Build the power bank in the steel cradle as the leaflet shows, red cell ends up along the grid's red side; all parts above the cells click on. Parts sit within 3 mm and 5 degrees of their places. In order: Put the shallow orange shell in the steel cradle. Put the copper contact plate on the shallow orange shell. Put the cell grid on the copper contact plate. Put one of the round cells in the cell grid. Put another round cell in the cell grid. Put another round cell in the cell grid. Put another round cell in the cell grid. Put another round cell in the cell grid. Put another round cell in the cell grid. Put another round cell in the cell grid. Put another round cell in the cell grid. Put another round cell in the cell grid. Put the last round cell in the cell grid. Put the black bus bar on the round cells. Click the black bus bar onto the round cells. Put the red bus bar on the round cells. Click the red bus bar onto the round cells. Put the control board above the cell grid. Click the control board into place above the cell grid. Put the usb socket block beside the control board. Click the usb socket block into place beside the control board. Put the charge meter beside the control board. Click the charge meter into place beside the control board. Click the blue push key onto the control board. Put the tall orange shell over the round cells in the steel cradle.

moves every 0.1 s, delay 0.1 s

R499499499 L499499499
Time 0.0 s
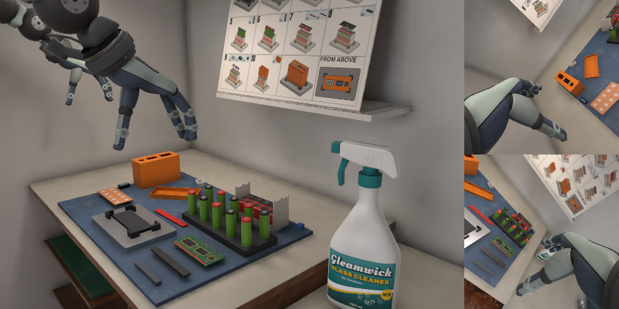C516 R470533388500600500581500559081t513490603i518589604m503590605r489590602e388465380 L410533495501600500419501442081t513510603i518411604m503411605r489410602e325461458

Re500498496
Re499494488
R499500499e498492483
Re499493483
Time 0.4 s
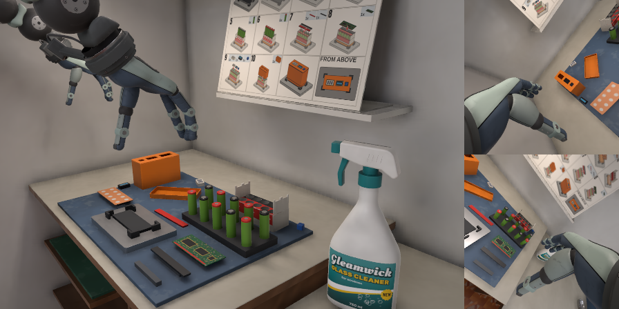C516 R470533388500600500581500559081t513490603i518589604m503590605r489590602e387463375 L410532495501600500419500442081t513510603i518411604m503411605r489410602e324461458

hold
hold
hold
L499500500 B500499500
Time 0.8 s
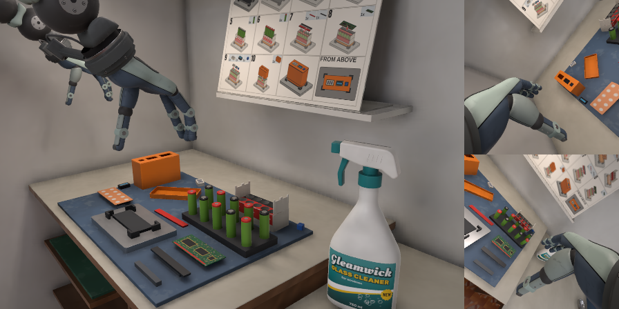C516 R470533388500600500581500559081t513490603i518589604m503590605r489590602e386462373 L410532495501600500419500442081t513510603i518411604m503411605r489410602e324461458

B503492500
B509480500
B515466500
B519456500
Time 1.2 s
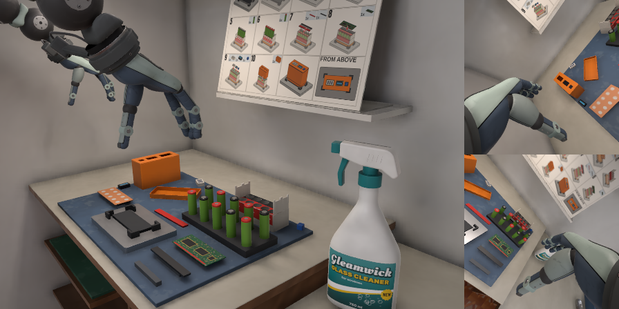C516 R476532384501600499581500559081t513490603i518589604m503590605r489590602e394462368 L416532492501600499419501442081t513510603i518411604m503411605r489410602e333461453

B521450500
B521450499
B519455500
B515465500
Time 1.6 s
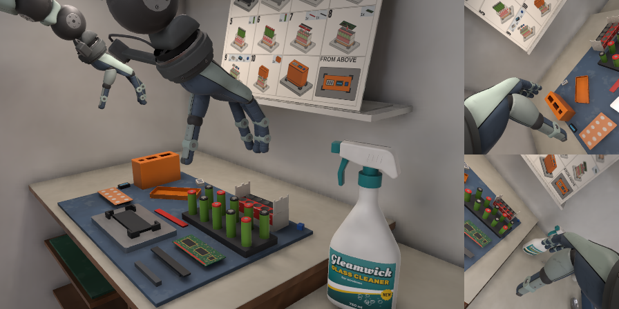C516 R497534371500600500581500558081t513490603i518589604m503590605r489590602e410462359 L437533479500600500418500442081t513510603i518411604m503411605r489410602e348461443

B510477500
hold
hold
hold
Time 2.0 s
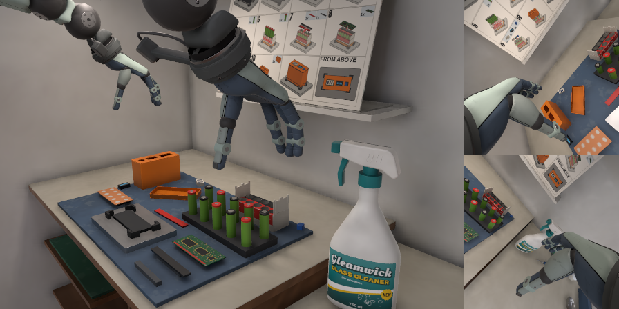C516 R504533367500600500581500558081t513490603i518589604m503590605r489590602e419462353 L444533475501600500418500442081t513510603i518411604m503411605r489410602e357461438

hold
hold
hold
hold
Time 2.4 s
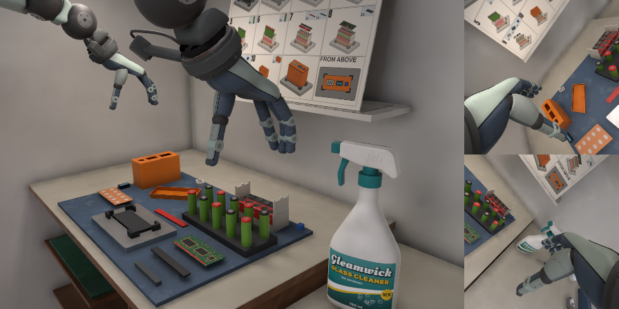C516 R503533367500600500581500558081t513490603i518589604m503590605r489590602e419462353 L443533475501600500418500442081t513510603i518411604m503411605r489410602e358461438

hold
hold
hold
Lr500501500
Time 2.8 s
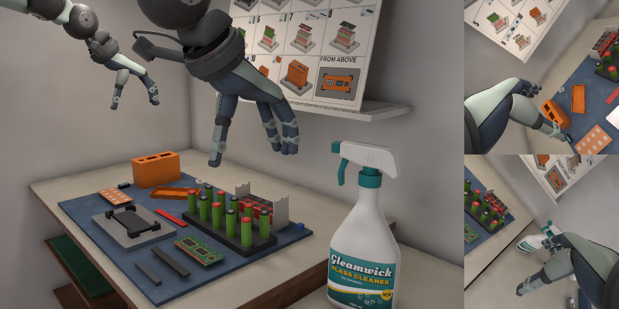C516 R503533367500600500581500558081t513490603i518589604m503590605r489590602e419462353 L443532475501600500418501442081t513510603i518411604m503411605r489410602e358461438

Li501500500m501500500r500517501
Li502500500r501544490
Lm502500500r502554465
Lr502539456
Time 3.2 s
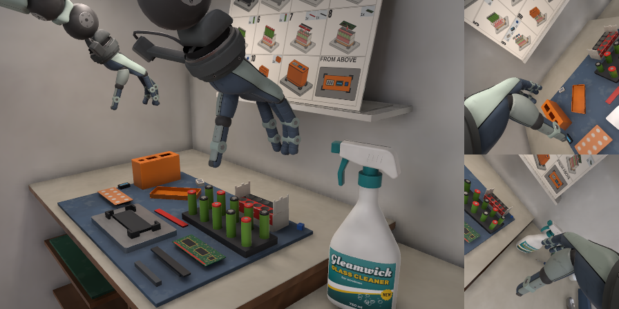C516 R503533367500600500581500558081t513490603i518589604m503590605r489590602e419462353 L443533475501600500418500442081t513510603i519411604m504411605r490440600e358461438

hold
hold
Lr500501495
L500501499t500499500i500504501m500502500r500499496
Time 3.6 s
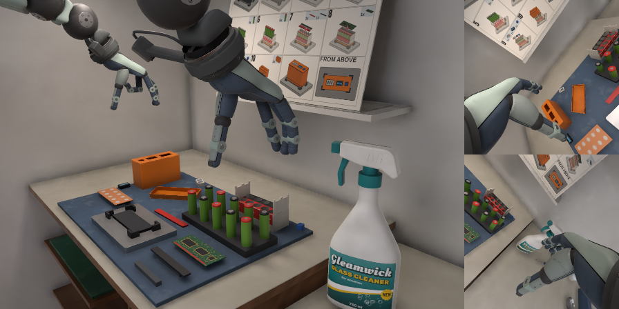C516 R503533367500600500581500558081t513490603i518589604m503590605r489590602e419462353 L443532475501600500418500442081t513511603i520411604m505411605r492467559e358461438

L502507500500497500500t500495501i500508501m500505500
L505515501500493500500t500492501i500511501m500508500
L510525502500488500500t500492501i500507500m500510500
L513532503500485500500t500494500i500504500m500510500
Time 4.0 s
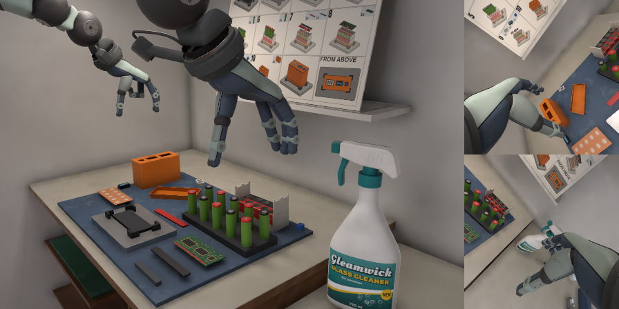C516 R503533367500600500581500558081t513490603i518589604m503590605r489590602e419462353 L446539476501600500425500434071t513503604i520422606m505418605r492466556e364463438

L514534503500484500500t500495500i500504500m500505500
L513535503501483499500t500495500m500504500
L512535504501483499500t500493501m500503500
L512534504500484500500t501479499i500510500m500511499r500500498
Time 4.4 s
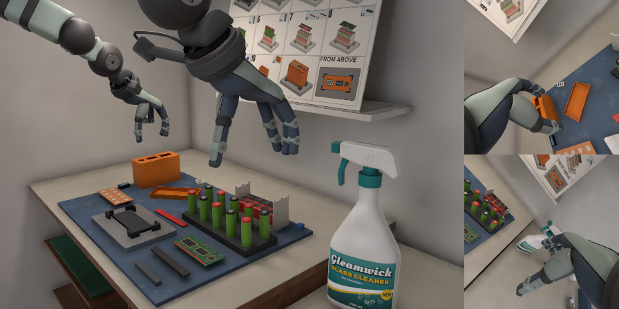C516 R503533367500600500581500558081t513490603i518589604m503590605r489590602e419462353 L452555477501600500444501417060t513497605i520425605m505425605r492466556e380469437

L513534503500484500500t500496500i500501500m500502500r500500499
L514535503501484500500t500503500i500498500m500498500r500500501
L513535503501484500500t499510500r500500501
L512533503500484499500
